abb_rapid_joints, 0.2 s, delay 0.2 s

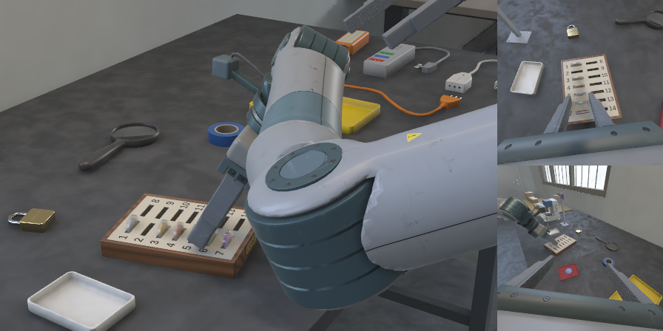R joints 17 44 3 121 -105 72 -9, 609 -292 212, 61 61 -50, 66 -75 -11, 128. L joints 66 20 -80 95 -142 87 79, 711 60 42, 49 6 -87, 11 -99 0, 43. Torso joints 712. Camera 295 841 552, 38 -82 -43, -91 -41 -1
T_ROB_R: MoveAbsJ [17.0,43.9,3.3,121.2,-104.7,72.2,-8.9], vmax, fine, tool0;
T_ROB_R: g_MoveTo 128.0;
T_ROB_L: MoveAbsJ [65.8,20.4,-80.1,95.4,-141.9,87.1,78.7], vmax, fine, tool0;
T_ROB_L: g_MoveTo 42.7;
Set_torso [712.2];

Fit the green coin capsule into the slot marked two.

T_ROB_R: MoveAbsJ [17.1,43.9,3.2,121.2,-104.7,72.2,-8.9], vmax, fine, tool0;
T_ROB_L: MoveAbsJ [65.5,20.4,-80.2,95.0,-142.2,86.5,78.6], vmax, fine, tool0;
